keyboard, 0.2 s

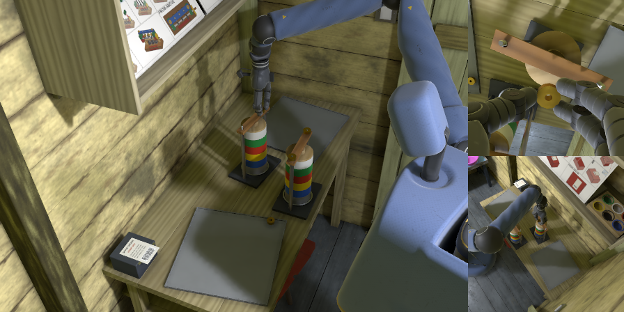R 43 1108 1567, -1 100 -1, 25 1 97, 20, tips 0 -21 176, 15 21 178, -15 20 177. Base. Camera 1432, -3 65 76, 100 5 0

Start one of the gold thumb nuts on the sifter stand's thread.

> d15 f1 w38 q4 x15
